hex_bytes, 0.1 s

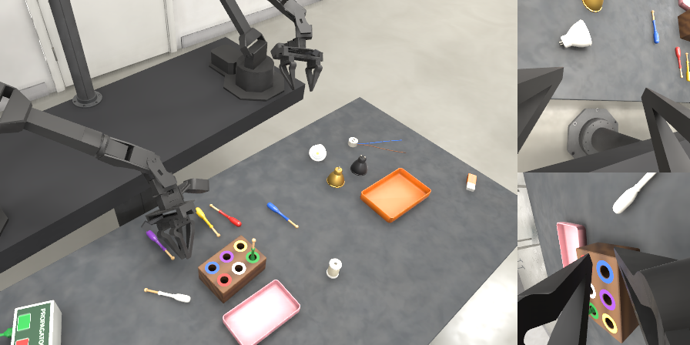R -113 769 504, 40 69 -61, -61 69 38, 20. L 161 687 1019, 8 72 -69, -83 -34 -45, 66. Camera 855, 4 72 70, 100 -6 0

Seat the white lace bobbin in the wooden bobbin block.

86783180B7527D998EB57800800800800800800000
